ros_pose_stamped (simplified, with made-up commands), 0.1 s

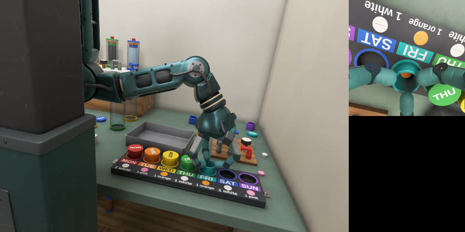R 139 -307 36, 1 1 -100, 21 98 1, 28, tips 0 -23 136, 19 11 136, -19 11 137. Base. Camera -343 -299 317, 93 18 -31, 22 -97 9
pose: {position: {x: 0.1393, y: -0.3067, z: 0.0358}, orientation: {x: 0.103, y: 0.995, z: 0.003, w: 0.003}}
gripper: {position: 0.0284}
thumb: {thumb_x: 0.0000, thumb_y: -0.0232, thumb_z: 0.1361}
index: {index_x: 0.0194, index_y: 0.0112, index_z: 0.1364}
middle: {middle_x: -0.0190, middle_y: 0.0110, middle_z: 0.1366}
base: {forward: 0.0000, left: 0.0000, turn_left: 0.000}

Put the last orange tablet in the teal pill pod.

pose: {position: {x: 0.1393, y: -0.3068, z: 0.0356}, orientation: {x: 0.103, y: 0.995, z: 0.003, w: 0.003}}
gripper: {position: 0.0295}
thumb: {thumb_x: 0.0000, thumb_y: -0.0242, thumb_z: 0.1364}
index: {index_x: 0.0184, index_y: 0.0102, index_z: 0.1364}
middle: {middle_x: -0.0200, middle_y: 0.0110, middle_z: 0.1366}
